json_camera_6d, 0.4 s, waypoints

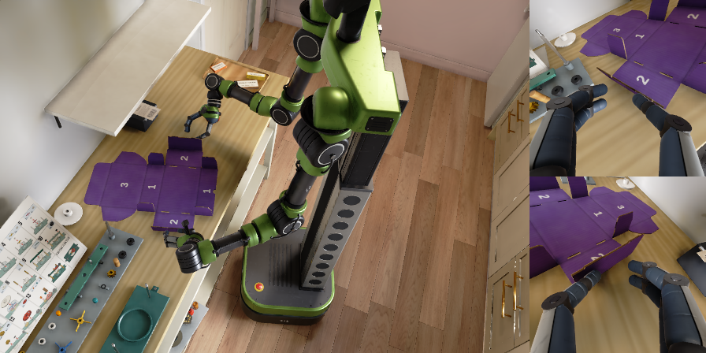R -312 -188 1952, -68 72 12, -71 -69 11, 38, tips 0 -33 147, 12 23 147, -12 23 147. L -331 209 1657, -64 -15 75, 76 -26 60, 35, tips 0 30 147, 12 -23 146, -12 -23 146. Base. Camera 2434, 9 -59 -80
{"right": {"position": [-0.312, -0.188, 1.952], "rotation": [-0.156, 0.010, -0.988, -0.713, -0.693, 0.106], "gripper": 0.038, "thumb": [0.000, -0.033, 0.147], "index": [0.012, 0.023, 0.147], "middle": [-0.012, 0.023, 0.147]}, "left": {"position": [-0.331, 0.209, 1.657], "rotation": [-0.106, -0.954, -0.281, 0.758, -0.261, 0.598], "gripper": 0.035, "thumb": [0.000, 0.030, 0.147], "index": [0.012, -0.023, 0.146], "middle": [-0.012, -0.023, 0.146]}, "base": [0.000, 0.000, 0.000]}

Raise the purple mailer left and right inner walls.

{"right": {"position": [-0.312, -0.186, 1.951], "rotation": [-0.173, -0.021, -0.985, -0.710, -0.690, 0.140], "gripper": 0.037, "thumb": [0.000, -0.031, 0.147], "index": [0.012, 0.023, 0.147], "middle": [-0.012, 0.023, 0.147]}, "left": {"position": [-0.330, 0.208, 1.660], "rotation": [-0.121, -0.944, -0.307, 0.757, -0.288, 0.586], "gripper": 0.039, "thumb": [0.000, 0.033, 0.147], "index": [0.012, -0.023, 0.146], "middle": [-0.012, -0.023, 0.146]}, "base": [0.000, 0.000, 0.000]}
